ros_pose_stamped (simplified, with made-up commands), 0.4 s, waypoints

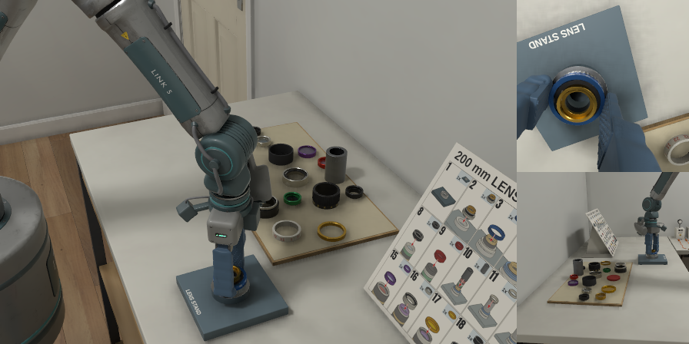R 454 -269 57, 5 9 -99, 58 81 10, 54. Base. Camera 172 -1038 757, 33 78 -53, 92 -40 0
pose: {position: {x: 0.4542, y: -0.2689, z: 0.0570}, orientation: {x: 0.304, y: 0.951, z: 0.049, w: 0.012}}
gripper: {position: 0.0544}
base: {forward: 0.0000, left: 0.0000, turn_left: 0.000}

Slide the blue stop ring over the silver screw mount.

pose: {position: {x: 0.4545, y: -0.2681, z: 0.0575}, orientation: {x: 0.304, y: 0.951, z: 0.052, w: 0.014}}
gripper: {position: 0.0694}
base: {forward: 0.0002, left: -0.0001, turn_left: 0.000}
